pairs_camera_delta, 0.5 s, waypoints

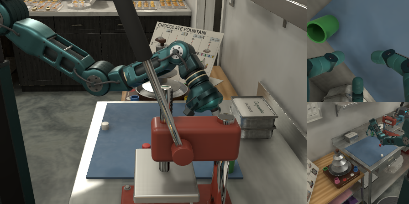R 165 90 974, 24 88 41, -45 -27 85, 46, tips 0 -31 152, 27 16 153, -27 15 153. Base. Camera 1458, 0 -90 -43

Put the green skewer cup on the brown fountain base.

position x=+30 y=+27 z=-69 rotation rx=-0.1 ry=+1.4 rz=+0.0 grip=+1 thumb thumb_x=+0 thumb_y=+0 thumb_z=+0 index index_x=+0 index_y=+0 index_z=+0 middle middle_x=+0 middle_y=+0 middle_z=+0 | base forward=+0 left=+0 turn_left=+0.0
